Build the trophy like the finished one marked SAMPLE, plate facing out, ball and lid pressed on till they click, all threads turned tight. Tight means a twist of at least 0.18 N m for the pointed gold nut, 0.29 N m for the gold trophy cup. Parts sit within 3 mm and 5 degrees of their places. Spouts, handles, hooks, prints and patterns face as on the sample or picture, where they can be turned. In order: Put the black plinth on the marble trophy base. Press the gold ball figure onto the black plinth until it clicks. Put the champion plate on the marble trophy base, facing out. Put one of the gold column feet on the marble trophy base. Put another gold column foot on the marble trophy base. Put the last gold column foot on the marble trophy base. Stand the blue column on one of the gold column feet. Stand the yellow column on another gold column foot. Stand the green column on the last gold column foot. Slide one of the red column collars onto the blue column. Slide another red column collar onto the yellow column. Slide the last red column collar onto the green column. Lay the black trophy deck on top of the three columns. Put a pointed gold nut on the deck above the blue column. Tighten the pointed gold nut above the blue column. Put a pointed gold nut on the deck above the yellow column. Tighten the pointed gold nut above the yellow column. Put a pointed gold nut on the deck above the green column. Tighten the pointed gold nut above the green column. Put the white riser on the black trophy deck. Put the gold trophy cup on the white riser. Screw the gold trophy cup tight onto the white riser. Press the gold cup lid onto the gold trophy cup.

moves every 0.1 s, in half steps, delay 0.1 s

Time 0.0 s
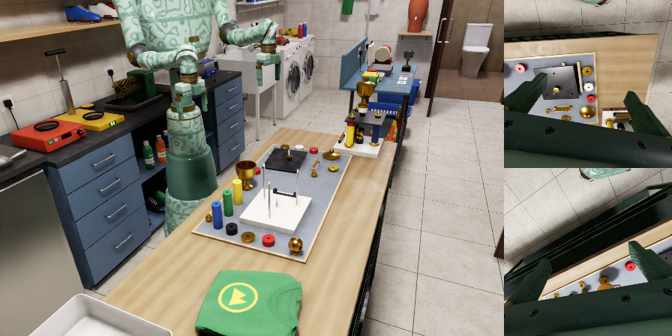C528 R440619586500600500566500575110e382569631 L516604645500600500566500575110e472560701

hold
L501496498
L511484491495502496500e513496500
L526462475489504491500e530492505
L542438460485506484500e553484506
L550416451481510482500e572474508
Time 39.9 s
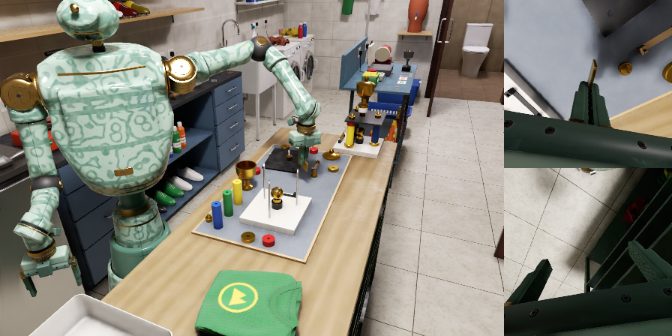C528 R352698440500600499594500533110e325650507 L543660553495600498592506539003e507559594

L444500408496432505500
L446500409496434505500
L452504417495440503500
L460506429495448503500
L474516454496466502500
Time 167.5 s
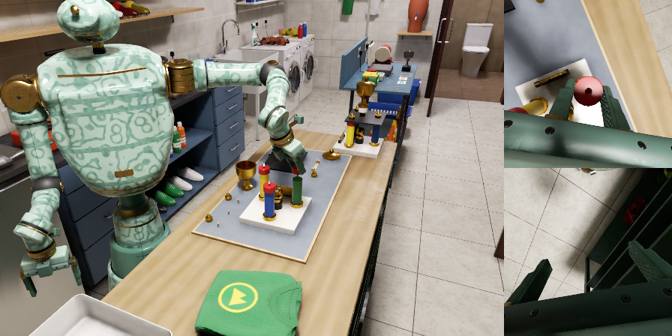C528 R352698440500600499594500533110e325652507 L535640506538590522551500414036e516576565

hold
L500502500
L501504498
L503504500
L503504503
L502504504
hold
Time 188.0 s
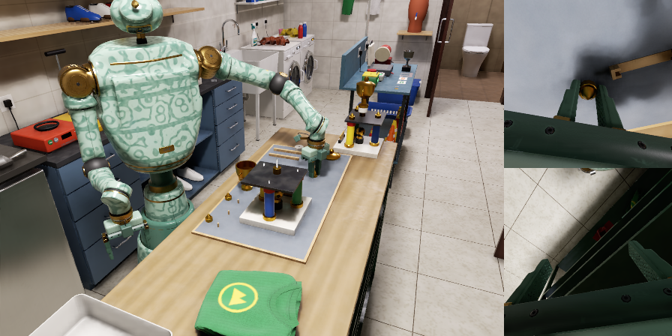C528 R394698480500600499586500551110e354651540 L558679566500600500580500560024e527601627

L498456499
L500424500
L500398500
L497384497
L494380492500498500500
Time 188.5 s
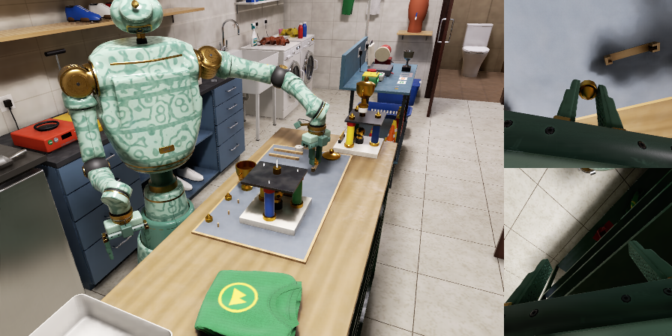C528 R394698480500600499586500551110e354651540 L558659566501600500580499560024e528592631

L481390473
L467404449
L453428423
L443450407
L438466400
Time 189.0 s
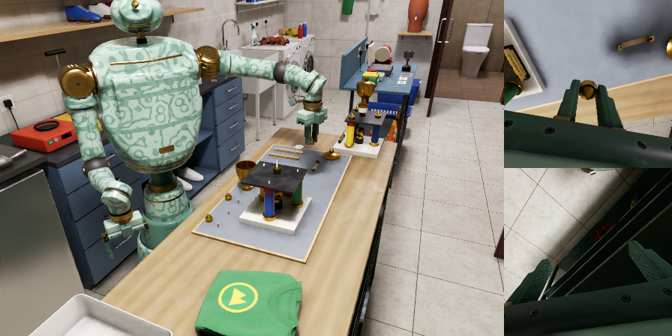C528 R394698480500600499586500551110e354651540 L549637551501600500580499561024e531589621

L436470399
L436472399
L436472399
L435472400
L437470402
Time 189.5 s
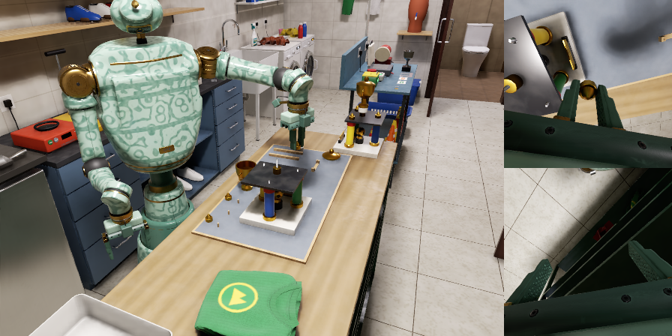C528 R394698480500600499586500551110e354651540 L534630526501600501580499561024e530589600

L437470402
L438472400
L438472400
L438474403
L446492418e442496420
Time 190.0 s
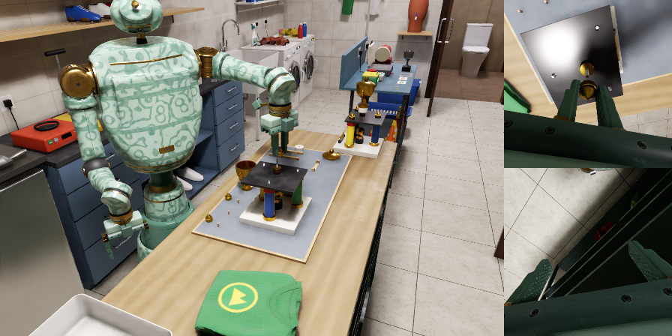C528 R394698480500600499586500551110e354651540 L516622497501600501580499561024e518582568

L458512435
L477528465
L493530489
L500520500
hold
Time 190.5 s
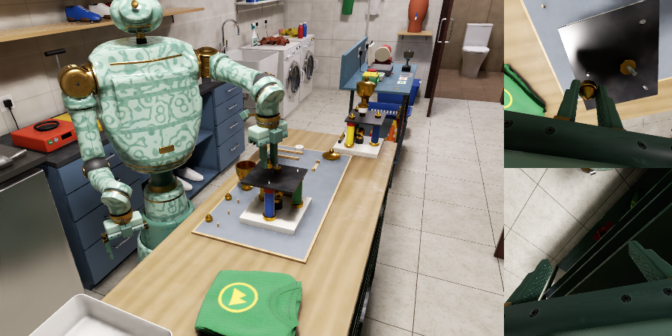C528 R394698480500600499586500551110e354651540 L510627488501600500580499561024e511585559

hold
hold
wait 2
L502500501
L500500503
L500498503
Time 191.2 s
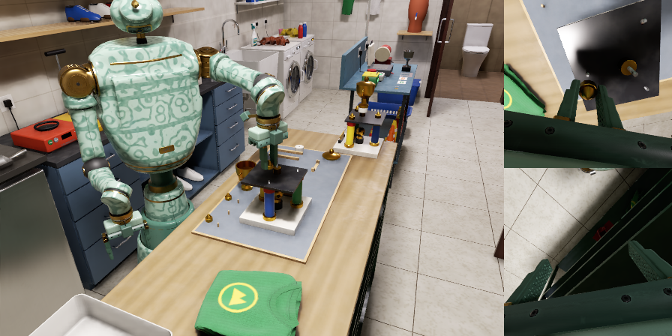C528 R394698480500600500586500551110e354651540 L510627488501600500580499561024e511586560

hold
hold
hold
L499514502
L499530502
L499542502
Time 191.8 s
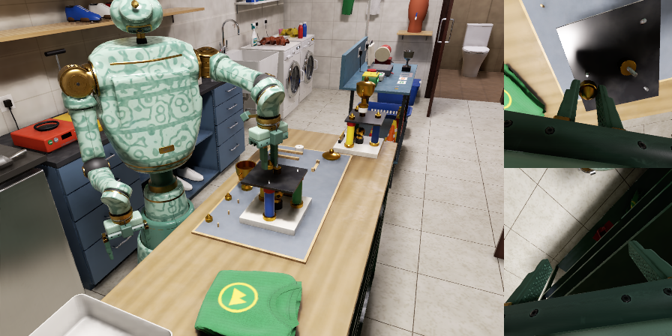C528 R394698480500600499586500551110e354651540 L510628489501600500580499561024e511586560

L497542500
L499532502
L500518500
L500510500
L500508500
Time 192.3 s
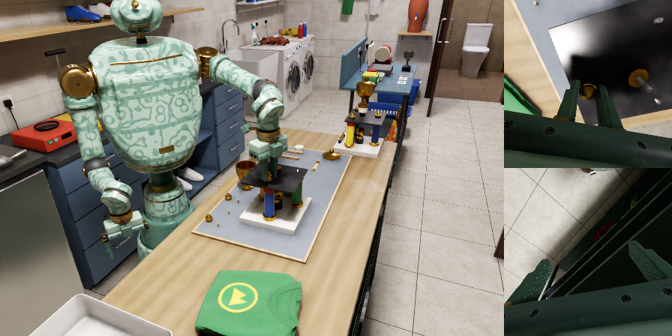C528 R394698480500600500586500551110e354651540 L510637489501600500580499561024e510591560

L500508500
L500506500
L499504502
hold
hold
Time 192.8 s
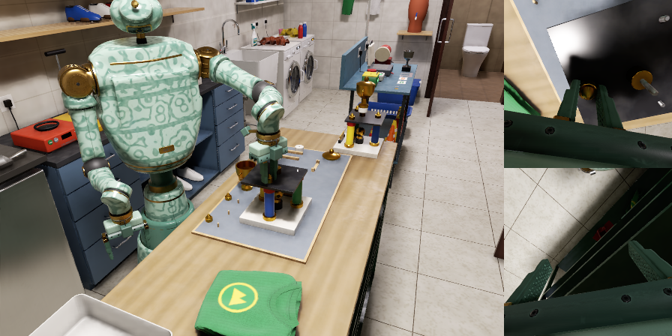C528 R394698480500600499586500551110e354651540 L510639488501600500580500561024e510592560

L502502501500544500500
L502502501500588500500
L502502501500606500500
L500502503500608500500
L499502502500606500500
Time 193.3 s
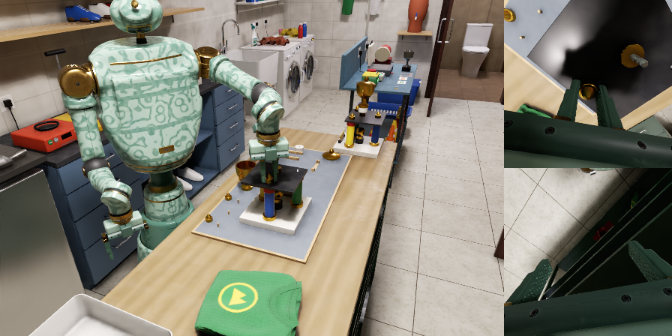C528 R394698480500600500586500551110e354651540 L510639488501600499600499496024e509594561

L499502502502608501500
L499502502502608501500
L499502502500610500500
L499502502500608500500
L499502502502608501500
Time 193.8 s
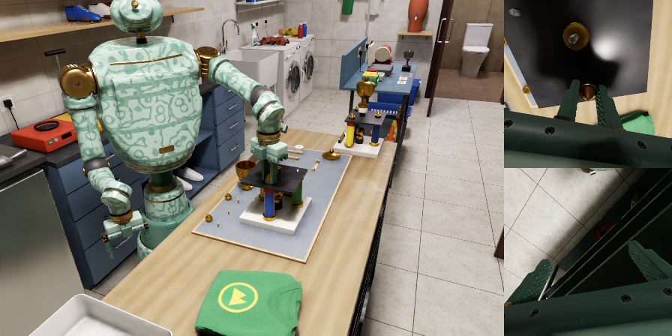C528 R394698480500600500586500551110e354651540 L510639488500600499552499415024e508597560

L499502502500608500500
L499502502500608500500
L499502502501608498500e488516495
L499502502500608500500
L499502502502608501500
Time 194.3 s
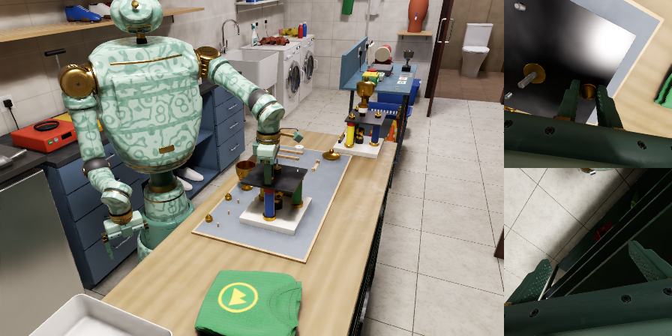C528 R394698480500600500586500551110e354651540 L510639488500600499467499406024e506599560

L497502503502610501500
L497502503500608500500
L499504504500608500500
L499504504500608500500
L499504504503608500500
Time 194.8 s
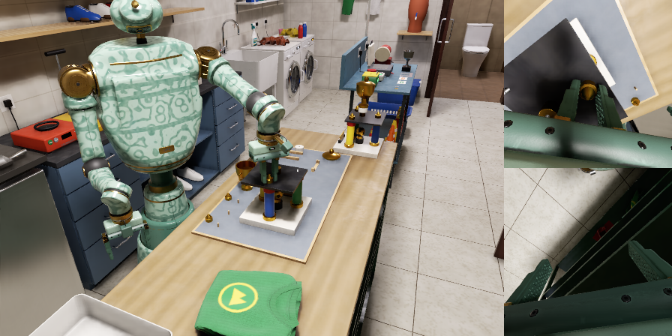C528 R394698480500600500586500551110e354651540 L510639488500600499403500475024e504601559

L500504503503608500500
L500504503500600500500
L500504503500564500500
hold
L500502503502506501500
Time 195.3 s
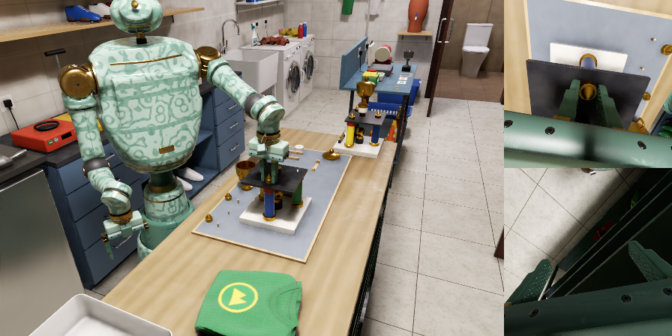C528 R394698480500600500586500551110e354651540 L510639488500600500413500549024e503603558

hold
hold
L500502503500454500512
L500500503500408500500
L500500503500388500500
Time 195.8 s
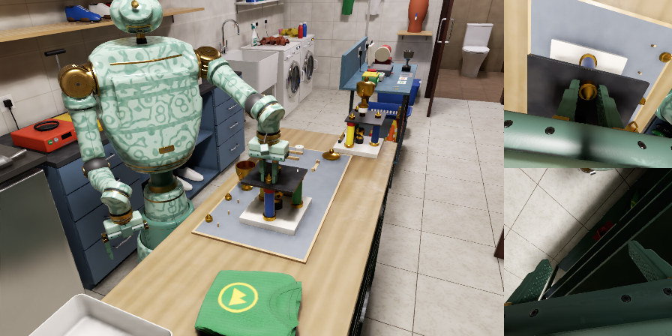C528 R394698480500600500586500551110e354652540 L510639488500600500402500520036e503602559

L499496502500388500500
L499498502500388500500e503496500
L500498500500386500500
L500500500500386500500
L500498500500388500500
